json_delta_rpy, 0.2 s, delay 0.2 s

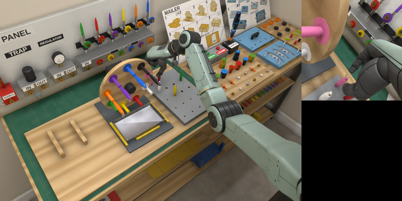R 127 -796 924, 5 -8 -100, 63 -77 9, 17, tips 19 31 149, 20 81 150, 8 52 89, -14 48 79. Base. Camera 517 27 1732, -28 -61 -74, -92 39 3

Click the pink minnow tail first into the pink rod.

{"arm": {"position": {"x": 0.8, "y": -0.4, "z": -1.2}}}
